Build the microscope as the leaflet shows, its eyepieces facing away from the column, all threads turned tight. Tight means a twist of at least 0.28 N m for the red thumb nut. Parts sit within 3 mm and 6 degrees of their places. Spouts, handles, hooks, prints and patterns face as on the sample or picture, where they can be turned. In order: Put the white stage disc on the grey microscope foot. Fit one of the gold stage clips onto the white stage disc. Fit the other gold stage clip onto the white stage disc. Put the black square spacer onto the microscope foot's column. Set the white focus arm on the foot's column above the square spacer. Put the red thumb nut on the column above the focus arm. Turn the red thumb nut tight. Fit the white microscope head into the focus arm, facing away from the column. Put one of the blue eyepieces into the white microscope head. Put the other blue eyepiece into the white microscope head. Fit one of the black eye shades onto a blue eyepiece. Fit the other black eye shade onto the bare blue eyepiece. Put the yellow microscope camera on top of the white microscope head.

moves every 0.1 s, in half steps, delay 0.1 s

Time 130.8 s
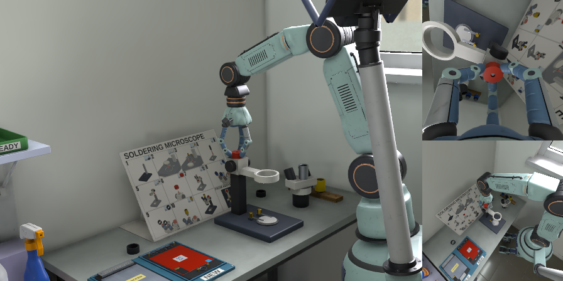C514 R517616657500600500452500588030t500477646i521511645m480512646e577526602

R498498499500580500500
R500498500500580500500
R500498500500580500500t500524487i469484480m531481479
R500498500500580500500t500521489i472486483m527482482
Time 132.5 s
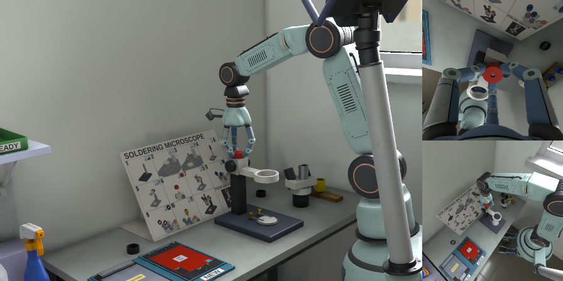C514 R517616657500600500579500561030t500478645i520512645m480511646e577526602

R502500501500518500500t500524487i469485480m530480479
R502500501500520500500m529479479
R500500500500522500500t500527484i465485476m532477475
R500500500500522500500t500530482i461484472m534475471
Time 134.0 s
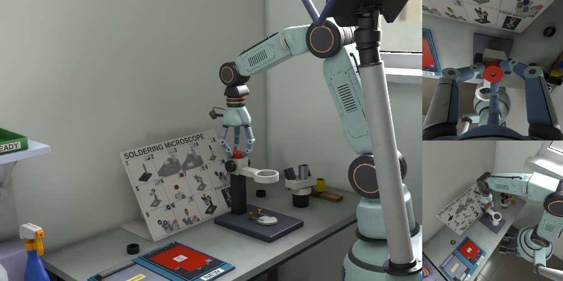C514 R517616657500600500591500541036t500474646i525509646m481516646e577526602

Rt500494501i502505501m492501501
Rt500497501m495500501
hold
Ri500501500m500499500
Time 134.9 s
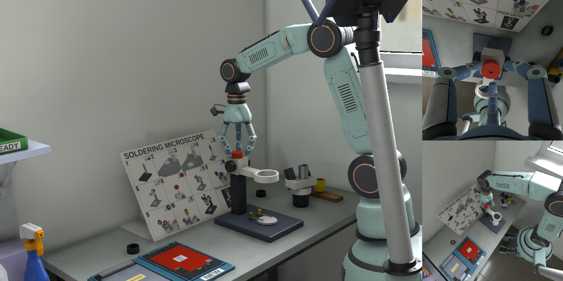C514 R519611658500600500592500539047t500469647i527515646m473516647e580525600

R595486538500520500500
R600490540500522500500
R602500540501522498500
R604508543501522498500
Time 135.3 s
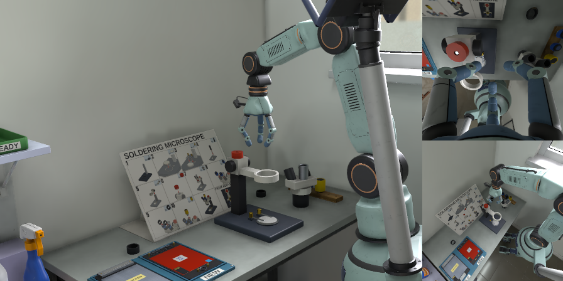C514 R540609666499600500597501525047t500469647i527515646m473516647e586523597

R600518542501520498500
R599528539501520498500
R597534538501522498500
R587536535501522498500
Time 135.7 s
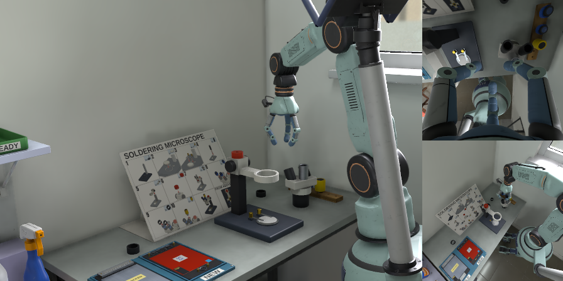C514 R561613675499600500600501509047t500469647i527515646m473516647e587523598

R563542526501514498500
R535544515501506498500
R513532505
R502520501
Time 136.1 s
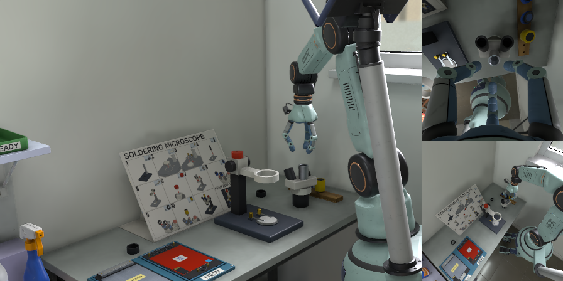C514 R573621679499600500600501501047t500469647i527515646m473516647e587523602

R500510500
R500506500
hold
hold
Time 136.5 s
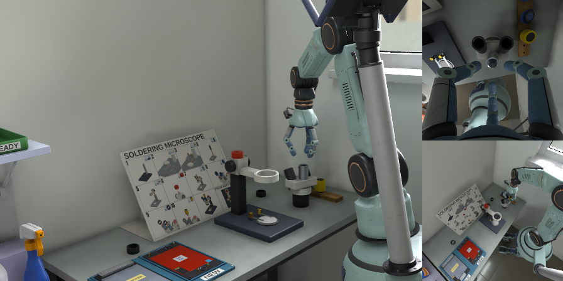C514 R573624679500600500600500501047t500469647i527515646m473516647e587524603

hold
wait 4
R500520500
R500538500
R500550500
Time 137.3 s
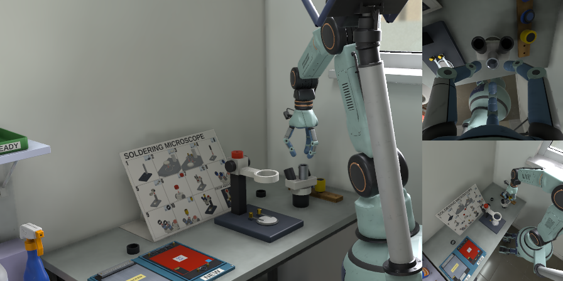C514 R573627679500600500600500501047t500469647i527515646m473516647e586524605

R500552500
R500542500
R500528500
R500514500
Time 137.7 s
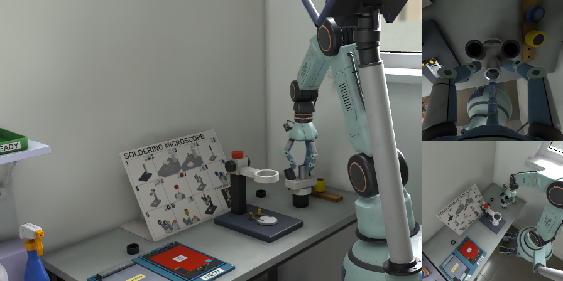C514 R573636680500600500600500501047t500469647i527515646m473516647e585526609

R501506498501500498500
R500500500
hold
Rt500506500i496498501m505497500
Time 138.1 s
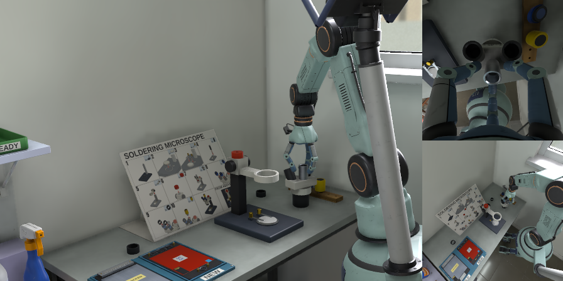C514 R573637680501600500600499501047t500469647i527515646m473516647e585526610

hold
Rt500506500i496498500m505497500
Rt500506500i494497500m505497500
Rt500506500m505497500
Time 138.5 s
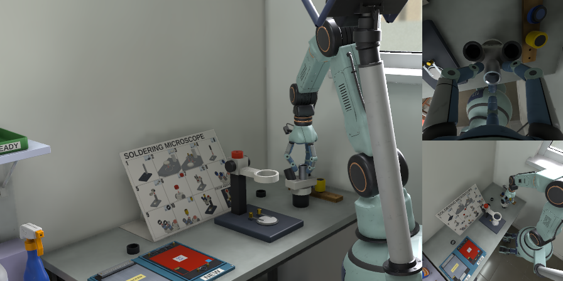C514 R573637680500600500600500501036t500475647i524513647m478513647e585526610

Rt500506500i495497500m505497500
Rt500501499i495497499m500500499
Rt500503499i497499499m503498499
Rt500515493i483490491m518489490
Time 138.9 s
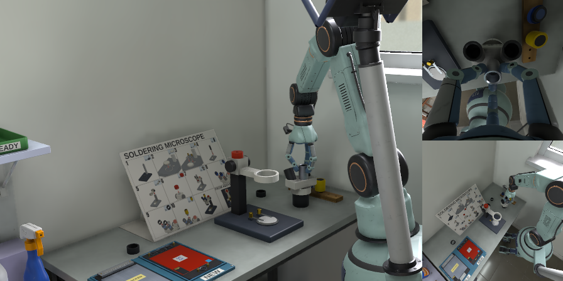C514 R573637680500600500600500501030t500478647i519511647m479512647e585526610

Rt500525488i472484482m530482481
Rt500525486i471483480m531482479
hold
Rt500523487i471485480
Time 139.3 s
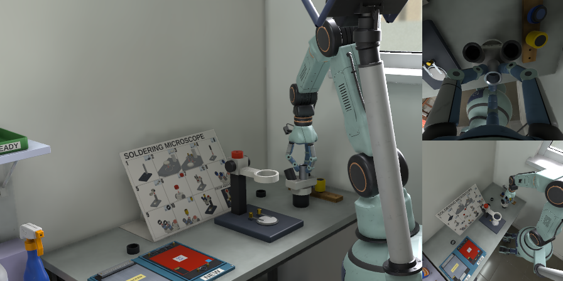C514 R573638680500600500600500501025t500481646i518509646m481512647e585526610

Rt500522488
hold
R500496500
R500482500
R498464499
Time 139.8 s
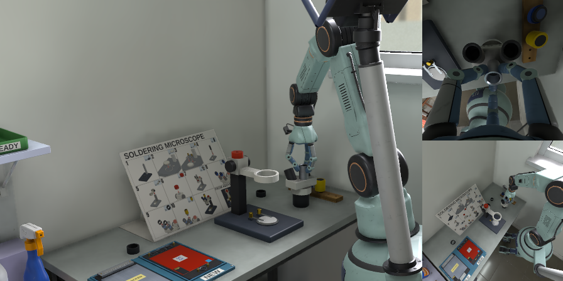C514 R573638680501600500600499501025t500482646i518509646m481512647e585526610

R494446493502494501500i470486481m530481480
R492434488502486501500t500524487i468485479m531480478
R490444488499470502500t500527484i465483474m535478473
R489464489497454501500t500529482i463481471m538477469
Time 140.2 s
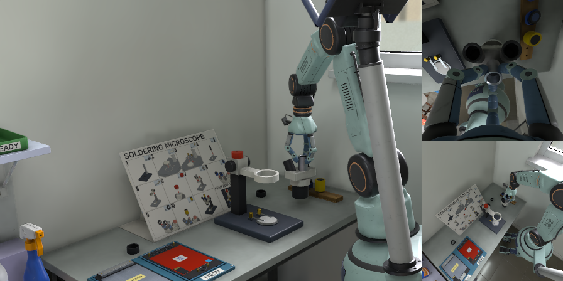C514 R572626678500600501600500508025t500482646i518510646m481511647e587524602

R489472489497448501500t500530480i462480468m539476466
R487468484499448502500m539476467
R485462482499446502500i462481469
R484462481500446500500
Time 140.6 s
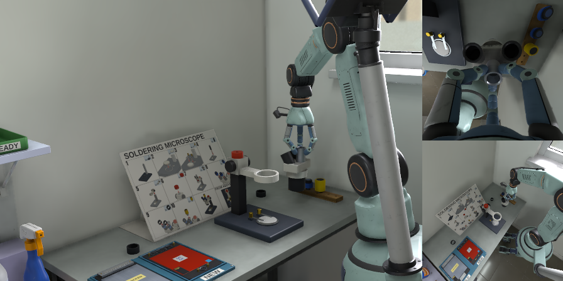C514 R569620675499600499591501540024t500482646i517510646m481511646e587523599

R483464483500448500500
R483464483499448502500
R485462482499446502500
R485462482499446502500
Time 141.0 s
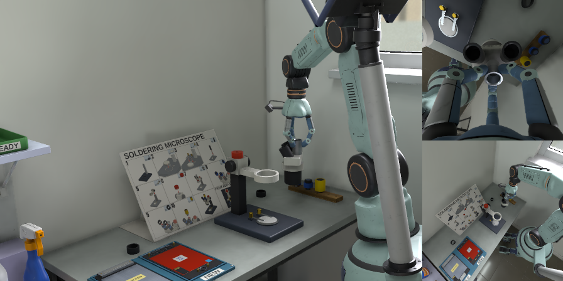C514 R566613671500600499568501573024t500482645i517510646m481511646e589522594

R483464483497448501500
R483466483497448501500t500529481m540477466
R483466483499448502500
R484468481499448502500
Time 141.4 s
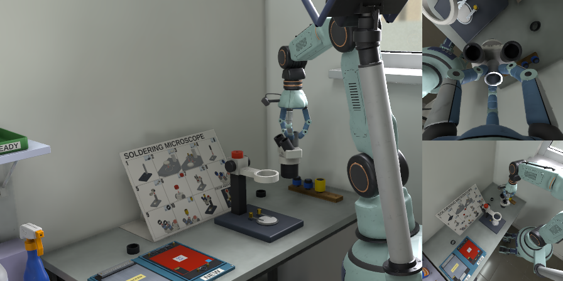C514 R562605668500600498534502594024t500482645i517510646m481511646e590521590

R484468481497446501500
R485470482497446501500
R485472484499446502500t500529482i461481469m540477467
R483474483499448502500
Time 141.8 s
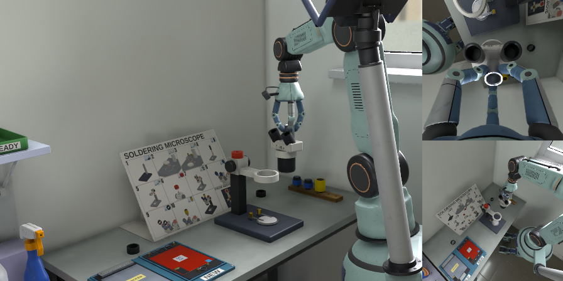C514 R559599663500600497494503600024t500482645i517510646m481511646e591521587

R484474481499448502500
R484474481497446501500
R479472475497444501500
R474470471499444502500
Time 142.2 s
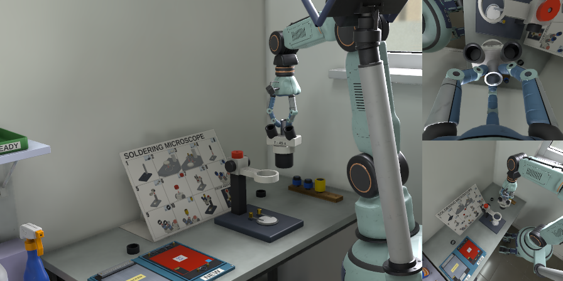C514 R555593659501600497451503587024t500482645i517510646m481511646e593521584

R473472469499446502500
R473474469497446501500i461482468
R473480471497448501500
R471484470499448502500
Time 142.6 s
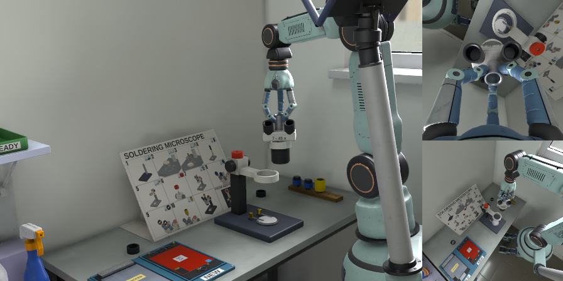C514 R549587652501600497420503560024t500482645i517510646m481511646e595521582

R471486468499448502500
R472488466497446501500
R471490468498446499500
R471490468499446502500
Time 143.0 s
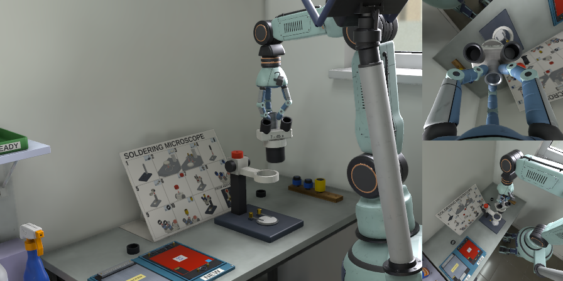C514 R543585645502600497403503524024t500482645i517511646m481511646e597520582

R475490469499448502500
R478492473497452501500
R482498480498466499500
R488504487498478499500
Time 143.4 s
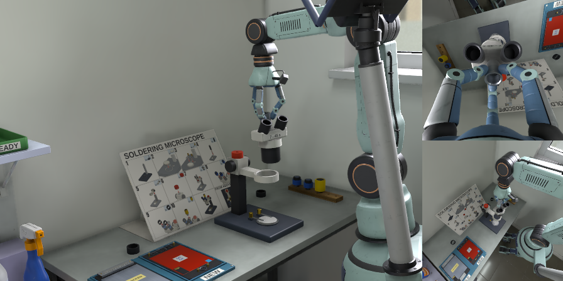C514 R538584640503600498401502490024t500482645i517511646m481511646e599520582

R494508493
R497510497
R498508499499500502500t499528483
hold
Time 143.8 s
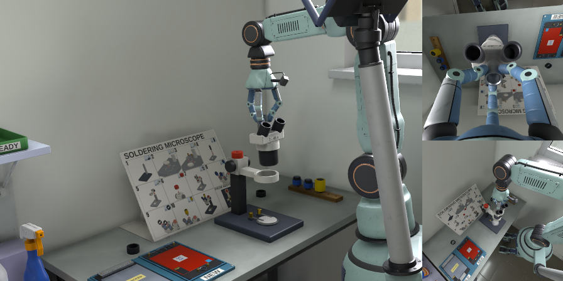C514 R536586638503600497402503480024t500482645i517511646m481511646e599520583

hold
hold
R503512499503498503500
R503524499504496508500
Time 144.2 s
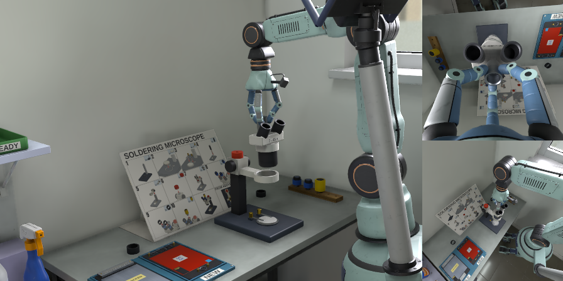C514 R536587638502600498402502480024t500482645i517511646m481511646e599520582

R503526499502496505500
R500522500501498503500
R500520500
R501522498t499528483m541478466
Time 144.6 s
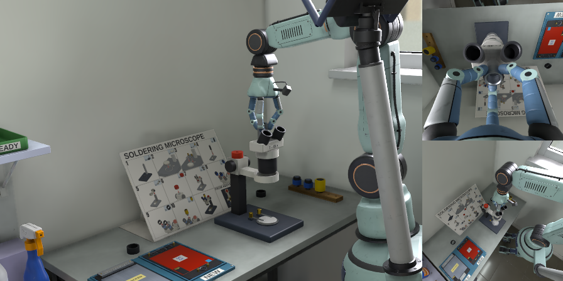C514 R536593638499600499402499478024t500482645i517511646m481511646e600520581

R501530498
R500536500
R500538500
R500532500
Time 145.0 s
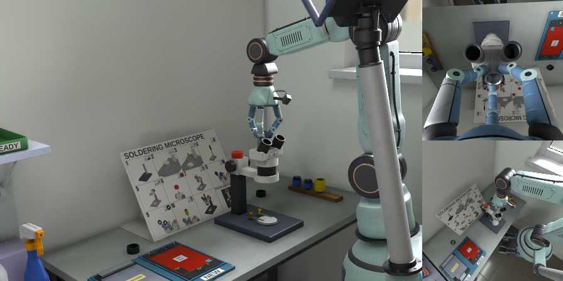C514 R536600638499600499402499478024t500482645i517511646m481512646e600520582

R502524501
R503518499t499527484
R502508501
hold
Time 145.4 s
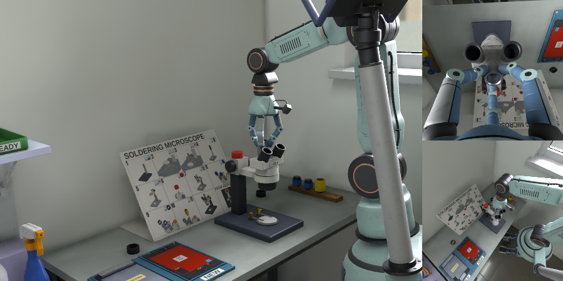C514 R536605638499600499402498478024t500482645i517511646m481512646e599520583

R500502500500500500500
hold
R500498500
hold
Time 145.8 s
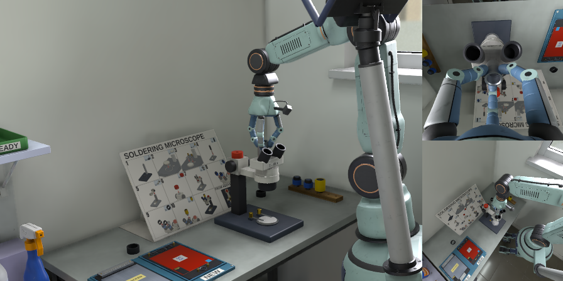C514 R536605638498600500403498478024t500482645i517511646m481512646e599520582

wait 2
R500500500t499523487i466483475m536480472
Rt500510496i483493492m517491492
Rt500499500i500501500m500500501
Rt500497500i502501500m498501500
Rt500496500i503502500m497502500
Rt500491500i507504500m494504499
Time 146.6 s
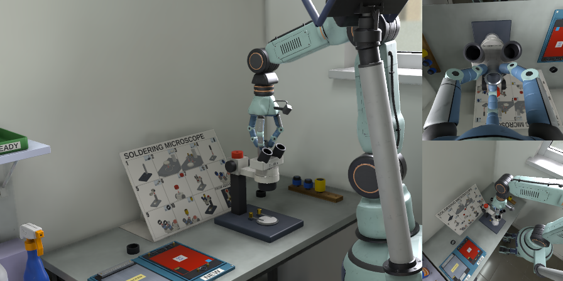C514 R536605638498600500403498478029t500480646i519512647m479513647e599520582

Rt500491500i507504500m493504499
Rt500494500i504502500m497501500
hold
hold
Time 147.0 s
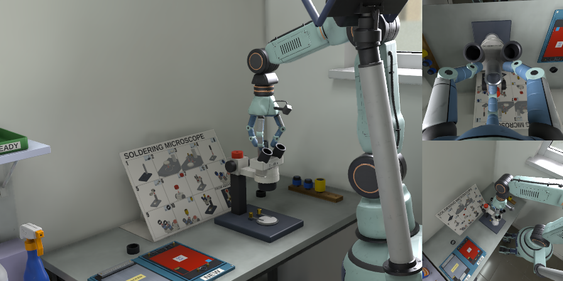C514 R536605638498600499402498478044t500471646i526515647m473516646e599520583

Rt500499501
R500486500
R502470501
R507462515
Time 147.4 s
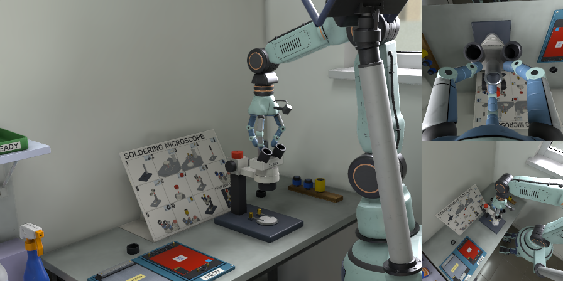C514 R536604638499600499403498478044t500470647i526515647m474515647e599520582

R516466536
R526494563500502500500
R536528582
R541550590501502498500
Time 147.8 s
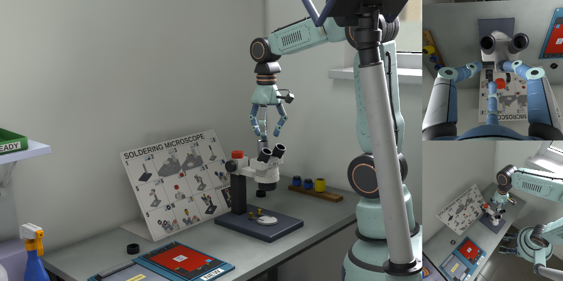C514 R541599648498600499402498479044t500470647i526515646m474515647e595521584

R541556590503504499500
R539554589503504499500
R541554590
R540554592503502499500
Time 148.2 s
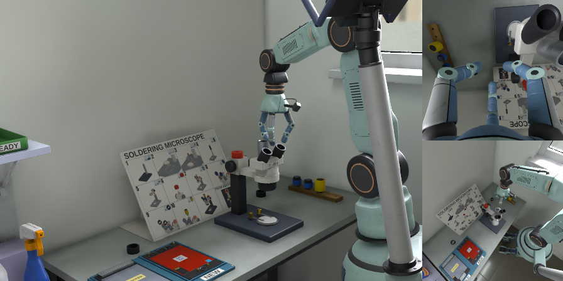C514 R549610667499600499402499481044t500470647i526515647m474515647e587523596

R540554592
R541552590503504499500
R541552590
R539554589501502498500
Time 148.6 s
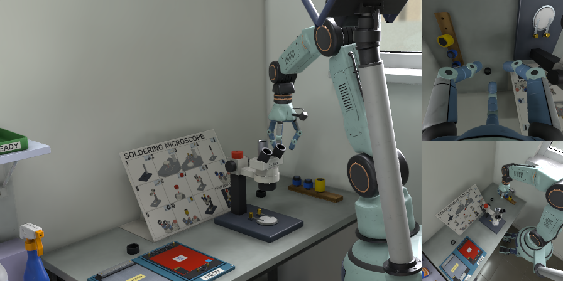C514 R557620684499600499402499482044t500470647i526515647m474515647e583526609

R539554589501502498500
R539554589503502499500
R541554590503504499500
R540554588
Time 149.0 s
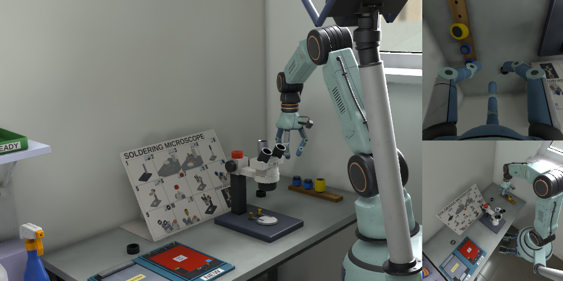C514 R566632704500600499401500484044t500470647i526515647m474515647e581534627

R536554586503502499500
R527552564
R518550539
R506538517
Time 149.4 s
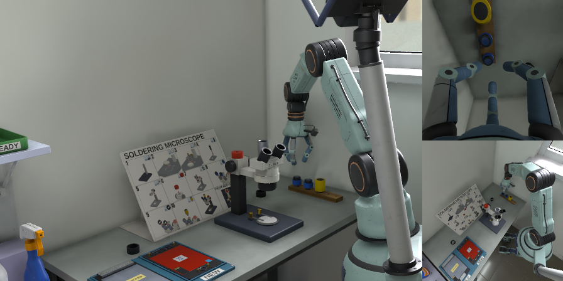C514 R574644722500600499401500486044t500470647i526515647m474515647e583546645

R500522506
R498512499
R501506498
R500504500
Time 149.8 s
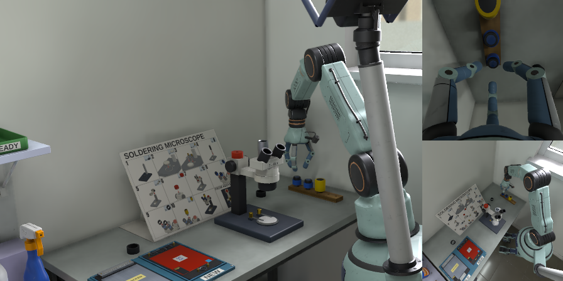C514 R575649723500600500401500486044t500470647i526515647m474515647e583547647

hold
hold
hold
R498518499500502500500
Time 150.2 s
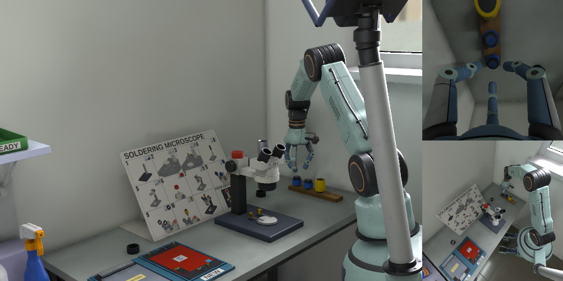C514 R575649723500600500401500486044t500470647i526515647m474515647e583547647

R498538499
R498550499
R498552499
R498542499
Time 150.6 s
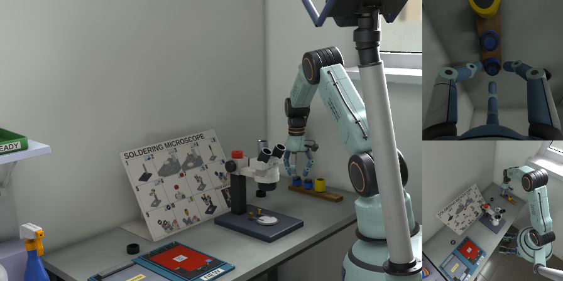C514 R574659723500600500401500486044t500470647i526515647m474515647e582551650

R500528500
R500512500
R500504500
hold
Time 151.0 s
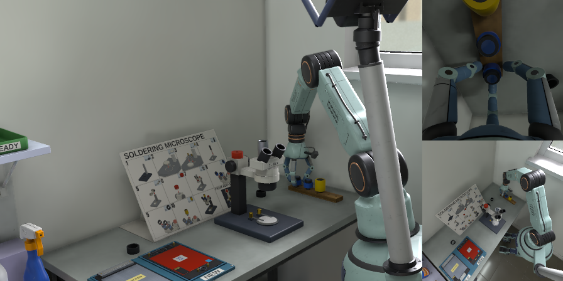C514 R574663723500600500401500486044t500470647i526515647m474515647e581553651

hold
Rt500506500i496497500m505497500
hold
Rt500506500i496498500m505497500
Rt500506500i496498500m505497500
Rt500506500i496498500m505497500
